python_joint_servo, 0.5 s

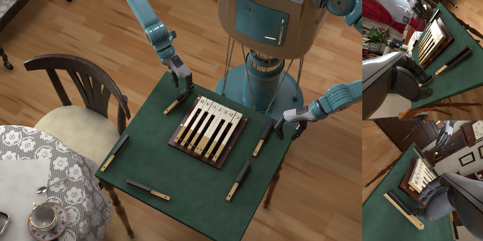R joints 92 60 -105 118 82 -29 -26, 457 -158 875, 24 5 -97, 20 97 10, 22, tips 15 28 124, 21 66 125, 4 65 126. L joints 36 70 -33 120 81 -47 -42, 482 267 919, 40 2 -91, -31 94 -11, 22, tips 15 -28 124, 21 -66 125, 5 -65 125. Torso joints 271. Base. Camera 1291 390 2406, -41 -27 -87, -49 87 -4
right.servo_j([1.613, 1.054, -1.835, 2.061, 1.432, -0.503, -0.446])
right.gripper.move(0.022)
right.move_thumb(0.015, 0.028, 0.124)
right.move_index(0.021, 0.066, 0.125)
right.move_middle(0.004, 0.065, 0.126)
left.servo_j([0.620, 1.226, -0.568, 2.093, 1.407, -0.818, -0.736])
left.gripper.move(0.022)
left.move_thumb(0.015, -0.028, 0.124)
left.move_index(0.021, -0.066, 0.125)
left.move_middle(0.005, -0.065, 0.125)
torso.move(0.271)
base.move(0.000, 0.000, 0.000)

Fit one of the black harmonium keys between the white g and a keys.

right.servo_j([1.574, 0.906, -1.820, 1.826, 1.740, -0.654, -0.622])
left.servo_j([0.620, 1.226, -0.568, 2.094, 1.406, -0.819, -0.734])
